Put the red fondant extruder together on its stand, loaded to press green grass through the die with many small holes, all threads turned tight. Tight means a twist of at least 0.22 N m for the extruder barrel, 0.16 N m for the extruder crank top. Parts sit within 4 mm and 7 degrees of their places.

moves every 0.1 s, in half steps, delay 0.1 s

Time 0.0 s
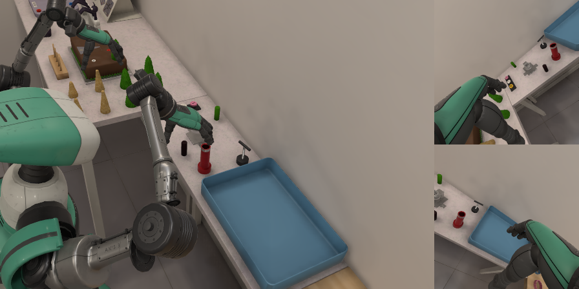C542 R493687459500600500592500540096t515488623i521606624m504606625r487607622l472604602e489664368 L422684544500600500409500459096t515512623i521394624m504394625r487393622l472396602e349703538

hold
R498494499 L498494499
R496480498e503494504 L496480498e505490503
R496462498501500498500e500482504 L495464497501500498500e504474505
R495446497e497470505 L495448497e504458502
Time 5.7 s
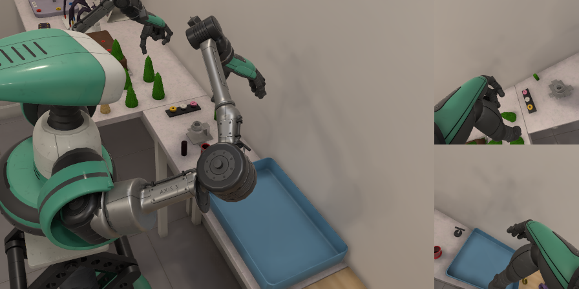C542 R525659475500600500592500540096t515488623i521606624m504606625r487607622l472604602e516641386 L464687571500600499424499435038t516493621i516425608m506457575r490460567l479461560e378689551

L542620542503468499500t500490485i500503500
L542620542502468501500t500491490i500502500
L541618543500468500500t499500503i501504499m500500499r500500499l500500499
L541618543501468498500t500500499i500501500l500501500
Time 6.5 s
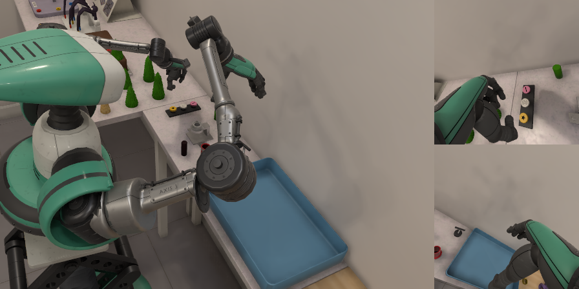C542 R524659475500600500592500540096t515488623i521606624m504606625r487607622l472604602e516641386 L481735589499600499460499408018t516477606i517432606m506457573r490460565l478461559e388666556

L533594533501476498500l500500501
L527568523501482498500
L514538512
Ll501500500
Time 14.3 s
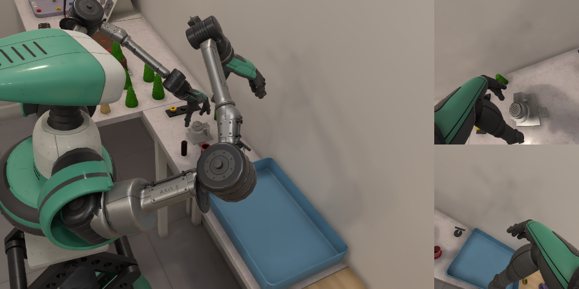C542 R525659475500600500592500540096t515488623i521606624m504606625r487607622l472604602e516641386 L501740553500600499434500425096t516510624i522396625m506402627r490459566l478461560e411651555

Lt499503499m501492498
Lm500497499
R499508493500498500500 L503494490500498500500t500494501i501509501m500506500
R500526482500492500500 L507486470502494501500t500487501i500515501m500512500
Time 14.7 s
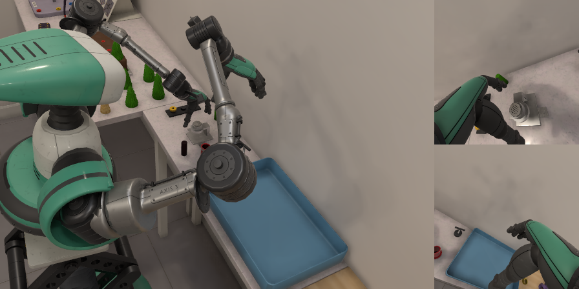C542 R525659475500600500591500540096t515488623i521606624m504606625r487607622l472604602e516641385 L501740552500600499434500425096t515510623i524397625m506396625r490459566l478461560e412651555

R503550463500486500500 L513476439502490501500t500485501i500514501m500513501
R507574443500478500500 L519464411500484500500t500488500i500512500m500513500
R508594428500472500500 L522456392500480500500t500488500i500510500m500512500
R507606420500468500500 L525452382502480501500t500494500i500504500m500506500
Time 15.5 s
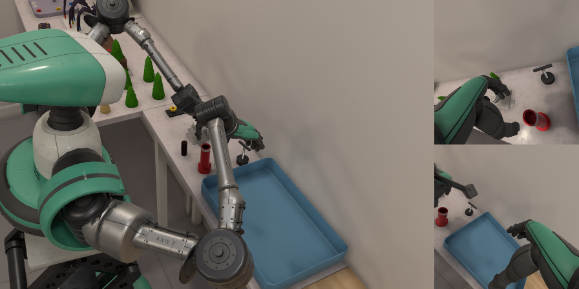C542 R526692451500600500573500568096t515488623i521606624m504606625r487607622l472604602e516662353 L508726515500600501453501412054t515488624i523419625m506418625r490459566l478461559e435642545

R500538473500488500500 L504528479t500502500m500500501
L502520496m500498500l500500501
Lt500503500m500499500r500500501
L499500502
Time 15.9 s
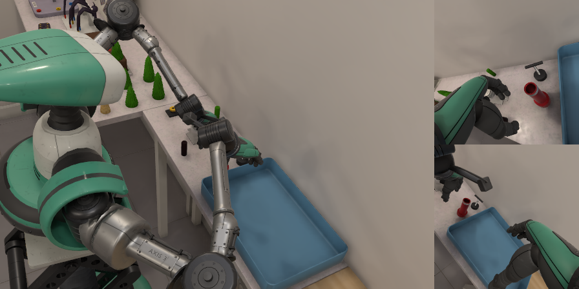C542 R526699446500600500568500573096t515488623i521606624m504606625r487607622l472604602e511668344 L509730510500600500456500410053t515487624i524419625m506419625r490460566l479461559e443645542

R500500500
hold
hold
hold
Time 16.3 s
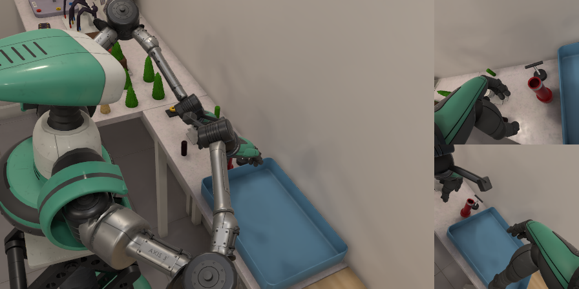C542 R526699446500600500568500573096t515488623i521606624m504606625r487607622l472604602e511668344 L509730510500600500456500410054t515488624i524419625m506418625r490460566l479461559e443645542

hold
L507496499500514500500
L516494499498530499500
L528490499498550499500
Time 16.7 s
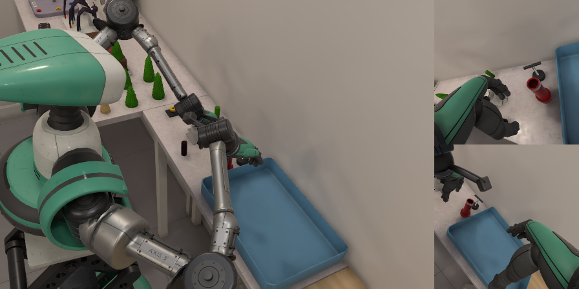C542 R526699446500600500568500573096t515488623i521606624m504606625r487607622l472604602e511668344 L511729510500600500447500415054t515488624i524419625m506418625r490460566l479461559e441644543

L537488499500564500500
L541486499500574500500
L543486500498576499500
L543486500498578499500
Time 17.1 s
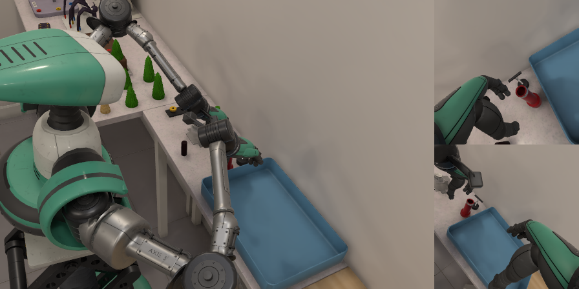C542 R526699446500600500568500573096t515488623i521606624m504606625r487607622l472604602e511668344 L517727510499600500417499444054t515488624i524419625m506418625r490460566l479461559e437645545

L544486498499578497500
L542488497498578499500e490516511
L539496498498570499500e501518507
L528516499499548497500e508524506
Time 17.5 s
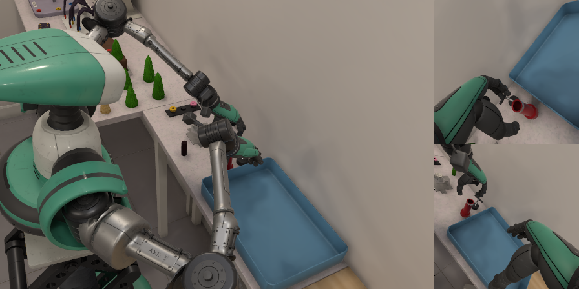C542 R526699446500600500568500573096t515488623i521606624m504606625r487607622l472604602e511668344 L527725510499600501400499500054t515488624i524419625m506418625r490460566l479461559e433647548

L513534500499524497500e512522504
L503528499
L500510500
hold
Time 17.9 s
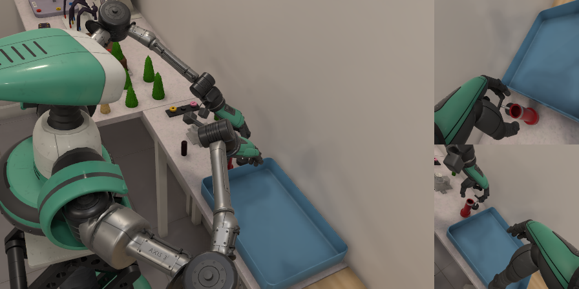C542 R526699446500600500568500573096t515488623i521606624m504606625r487607622l472604602e511667344 L529730510500600500401500511054t515488624i524419625m506418625r490460566l479461559e434650549

hold
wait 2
L500514500t500494500i500505500m500505500
L500528500
L500538500m500505500
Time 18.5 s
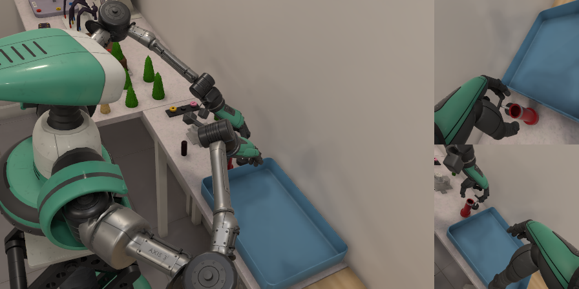C542 R526699446500600500568500573096t515488623i521606624m504606625r487607622l472604602e511667344 L529731510500600500401500511048t515485624i524422625m506421625r490460566l479461559e435651549

L500538500t500494499i500503499m500503499r500500499
L500538500t500499500i500501500m500501500r500499500
L499532502t500495500i500503500m500503500r500500499
L499520502t500502500i500499500m500500501r500500501
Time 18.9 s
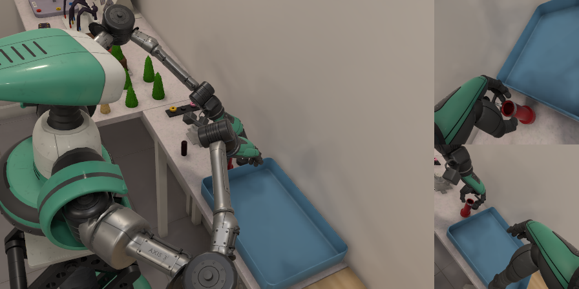C542 R526699446500600500568500573096t515488623i521606624m504606625r487607622l472604602e511667344 L529739510500600500401500511040t515480624i523425625m506425625r490460566l479461559e437654549

Lt500502500i500499500m500499500
hold
Lt500498500i500502500m500504500
Lt500496500i500504500m500505500
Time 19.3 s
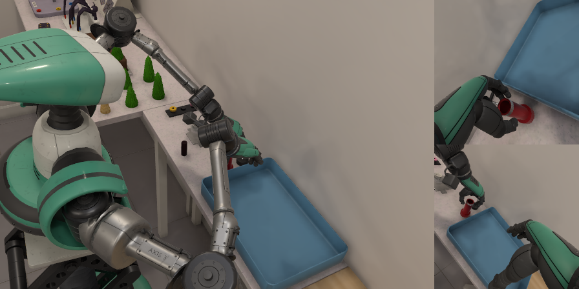C542 R526699446500600500568500573096t515488623i521606624m504606625r487607622l472604602e511667344 L529741510500600500401500511041t515481624i524425625m506425625r490460567l479461559e438655549

Lt500496500i500504500m500505500
L500500500t500496500i500504500m500505500
Lt500497500i500504500m500505500
Lt500497500i500504500m500505500
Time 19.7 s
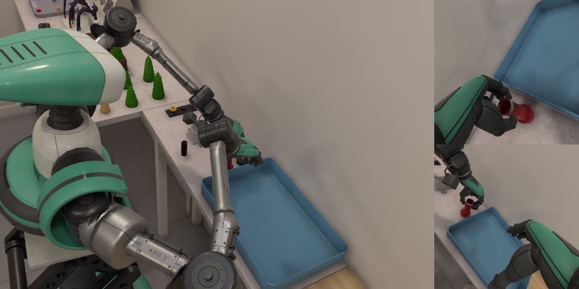C542 R526699446500600500568500573096t515488623i521606624m504606625r487607622l472604602e511667344 L529741510500600500401500511030t515476624i523431625m506433625r490460567l479461559e438655549

Lt500501500i500504500m500505500
Li500504500m500500499
Li500504500m500499499
Li500505500m500499500
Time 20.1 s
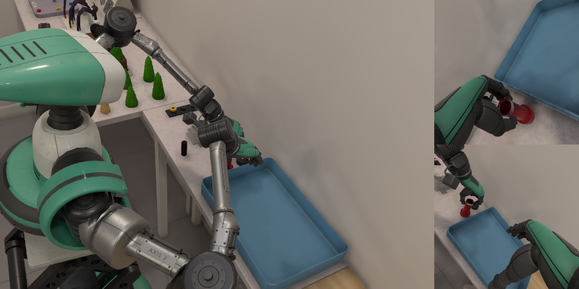C542 R526699446500600500568500573096t515488623i521606624m504606625r487607622l472604602e511667344 L529741510500600500401500511028t515478624i524435625m506434625r490460567l479461559e438655549

Lt500490498i500503499m500505499r500500498l500500499
Lt501482496i499506498m500509497r500500497l500500497
Lt501486497i499504498m500506498r500500497l501500497
Lt502485497i499507498m500507498r500500497
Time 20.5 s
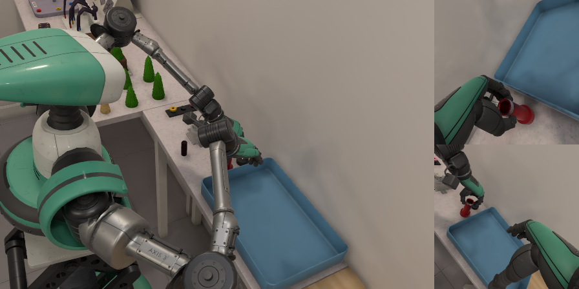C542 R526699446500600500568500573096t515488623i521606624m504606625r487607622l472604602e511667344 L529741510500600500401500511025t515475624i524435625m506436625r490460563l479461557e438655549

Lt502483495i499508497m500508497r500500497l501499498
Lt502481495i498509497m499509497r500500497l501500498
Lt502480495i498510497m499510496r500500497l500500498
L500496500r500500497l500500498
L500474500500498500500l500500498
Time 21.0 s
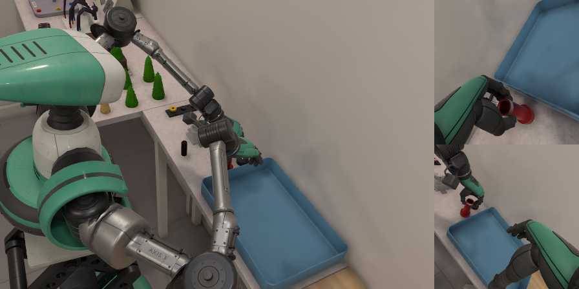C542 R526699446500600500568500573096t515488623i521606624m504606625r487607622l472604602e511667344 L529741510500600500401500511024t515475624i524436625m506436625r490460560l479460554e438655549

L498452504500492500500
L489440517500470500500t502479494i498511497m500510496r500499498l500499498
L478444529500446500500
L473456540500428500500t503477493i498512497m500512496r500499499
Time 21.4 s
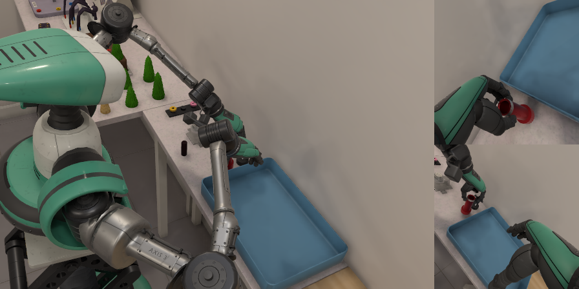C542 R526699446500600500568500573096t515488623i521606624m504606625r487607622l472604602e511667344 L528734511500600500400500502024t515475624i524436625m506436625r490460558l479460552e435651549

L470470545502418501500t503474492i498514496m500513495r500498499l500499499e489486499
L471478548502414501500t503473491i498514495m500514494
L472478546502414501500
L472476546502416501500r499499499
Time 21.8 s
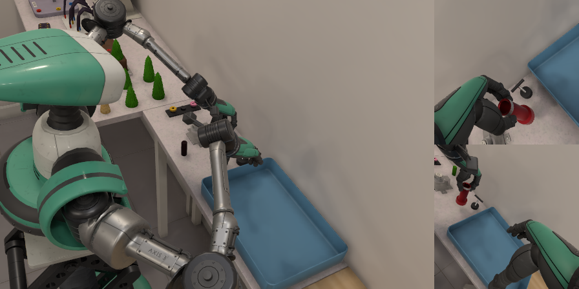C542 R526699446500600500568500573096t515488623i521606624m504606625r487607622l472604602e511668344 L522727520500600500414500450024t515475624i523436625m506437625r490458556l478459551e432648549

L469478547502416501500
L469478547502416501500
L469478547501414503500
L469478547501414503500e522498489
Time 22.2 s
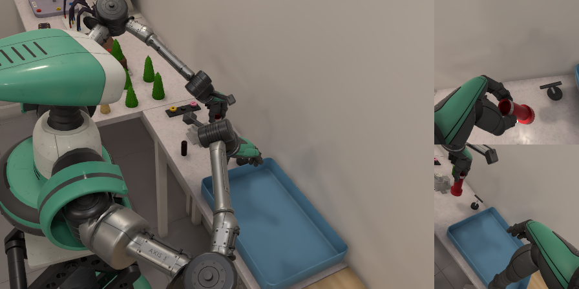C542 R526699446500600500568500573096t515488623i521606624m504606625r487607622l472604602e511668344 L516722530501600500456500410024t515475624i523436625m507437625r490457556l478458550e434644546

L469478547501414503500
L469480547501416503500
L470478545502416501500
L470478545502414501500
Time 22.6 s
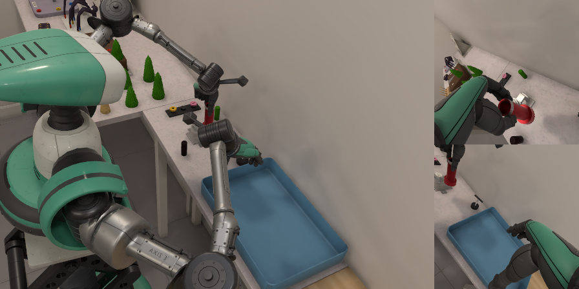C542 R526699446500600500568500573096t515488623i521606624m504606625r487607622l472604602e511668344 L510718539500600499515499401024t515475624i523436625m507437625r490457556l478458550e438644544

L470478545500414500500
L472482546500418500500
L472488542499424502500
L480510530499446502500e511506497
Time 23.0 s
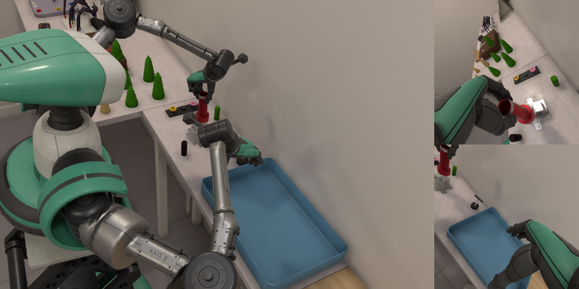C542 R526699446500600500568500573096t515488623i521606624m504606625r487607622l472604602e511668344 L504714549501600499568499427024t515475624i523436625m507437625r490457556l478458550e440645543

L489530517500472500500
L495528504502490501500
hold
hold
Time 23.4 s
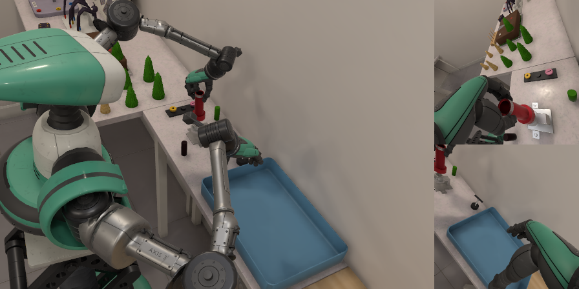C542 R526699446500600500568500573096t515488623i521606624m504606625r487607622l472604602e511667344 L501718553500600499585500447024t515475624i523436625m507437625r490457556l478458550e443647543

L500498500
L500500500
L498510499498502499500
L496520498
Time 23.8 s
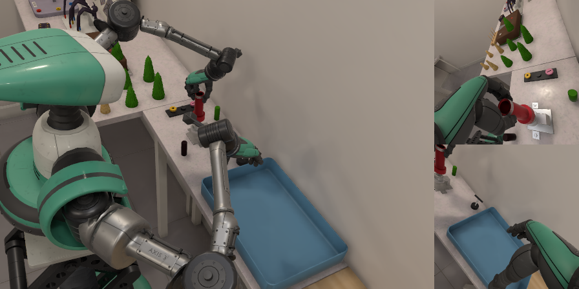C542 R526699446500600500568500573096t515488623i521606624m504606625r487607622l472604602e511667344 L501718553500600500585500447024t515475624i523436625m507437625r490457556l478458550e443647543

L496522500497500501500
L496518500
L498516499
L498516499
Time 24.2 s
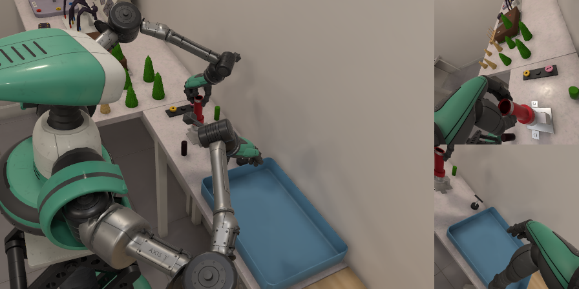C542 R526699446500600500568500573096t515488623i521606624m504606625r487607622l472604602e511667344 L501723553500600498585499447024t515475624i523436625m507437625r490457556l478458550e443648543

L500514500
L500512500500504500500
L500508500500520500500
L500502500500542500500
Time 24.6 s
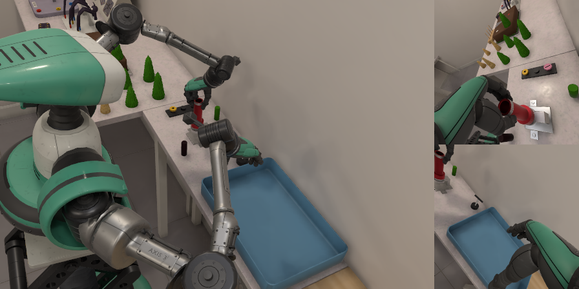C542 R526699446500600500568500573096t515488623i521606624m504606625r487607622l472604602e511667344 L501726552499600498582499442023t514475624i523437625m507437625r490457556l478458550e443649544

L500500504499576497500t505472490
L500500504498604499500
L501500503500616500500
L502500501500620500500e411498533
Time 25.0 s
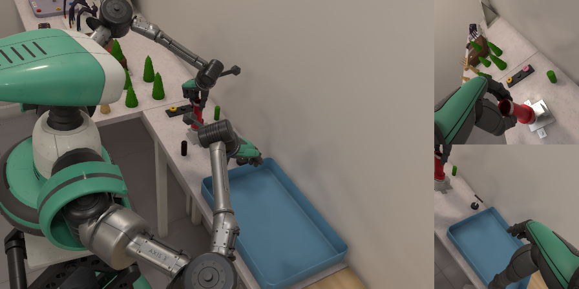C542 R526699446500600500568500573096t515488623i521606624m504606625r487607622l472604602e511667344 L501726553499600498531499405024t516475624i523437625m506437625r490457556l478458550e433645547

L502500501498620499500
L502500501498620499500
L503500499498620499500
L502500496499618497500t501471491i499513496m499512495
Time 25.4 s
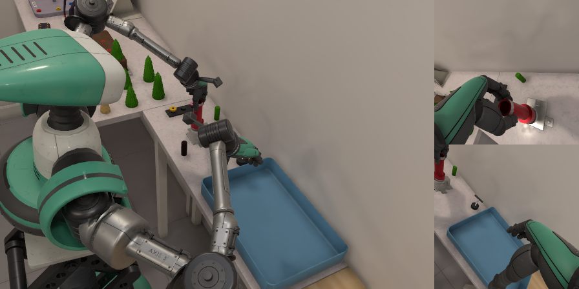C542 R526699446500600500568500573096t515488623i521606624m504606625r487607622l472604602e511668344 L501726553498600499458498409024t517475624i523436625m506437625r490457556l478458550e417647553

L502500496499610497500
L502500496500602500500e435530505
L502500496500594500500e462510499
L502500496501586498500
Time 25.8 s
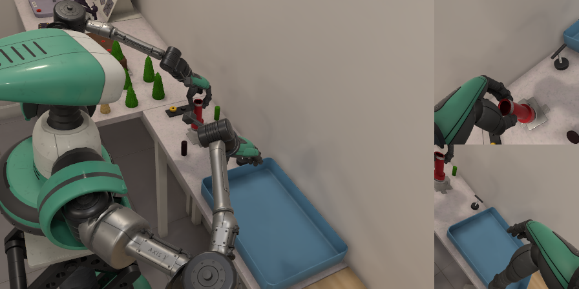C542 R526699446500600500568500573096t515488623i521606624m504606625r487607622l472604602e511668344 L501726553498600501404498470023t516475624i525436625m506437625r490457556l478458550e397656556

L501500498499582497500
L501500498500582500500
L501500498500582500500
L499500497500582500500
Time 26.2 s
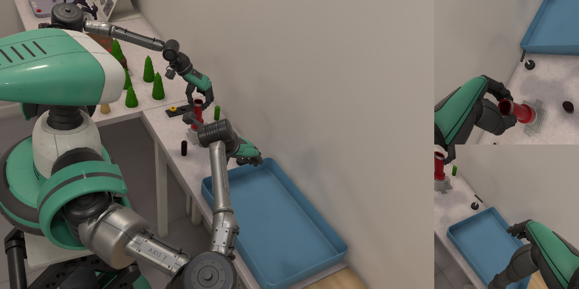C542 R526699446500600500568500573096t515488623i521606624m504606625r487607622l472604602e511668344 L501726553499600502404498527023t516475624i525436625m506437625r490457556l478458550e398658557

L498500499500592500500
L498500499500604500500
L498500499498614499500
L498500499498618499500
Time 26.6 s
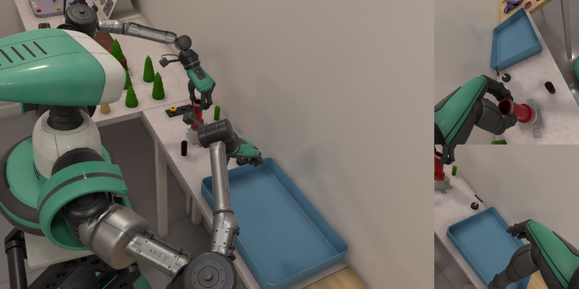C542 R526699446500600500568500573096t515488623i521606624m504606625r487607622l472604602e511668344 L501726552500600502435498576023t516474624i525436625m506437625r490457556l478458550e406659557

L498500499500608500500t500486496i498507498m500507497
L500500500500586500500t500501500i500501500m500501500
L499500502500556500500i500499500m500499500
L499500502500526500500t500501500i500499500m500499500
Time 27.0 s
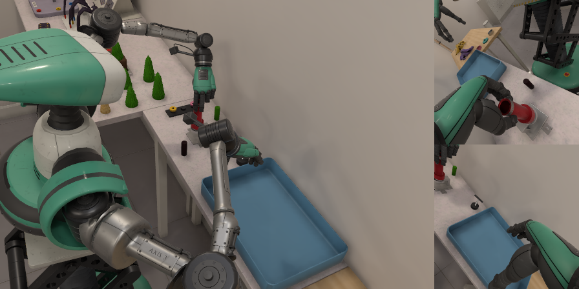C542 R526699446500600500568500573096t515488623i521606624m504606625r487607622l472604602e511667344 L501726552502600500502500600027t517476625i525434626m506435626r490457556l478458550e428659554

Lt499501500i500498500m500498500
Lt499502500i500498500m500497500
Lt499507499i500492499m500490499r500501504l500501503
Lt499505499m500490499r500501503
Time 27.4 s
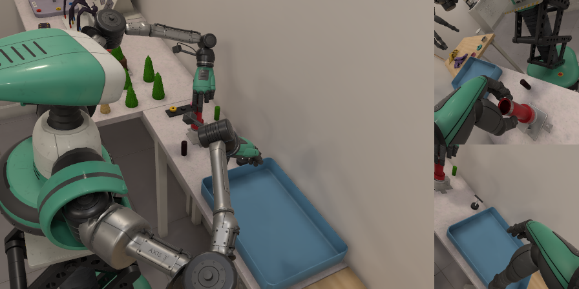C542 R526699446500600500568500573096t515488623i521606624m504606625r487607622l472604602e511668344 L501726552502600500505499600034t516479624i525430626m506430625r490458557l478459551e429659554

Lt499502500i499495500m500494500r500502506l501502506
L498498499502496501500m500499500r500501504l501501503
L500498500500480500500i499500500m501501500
L500498500499458502500t500499500r500500502l500500502
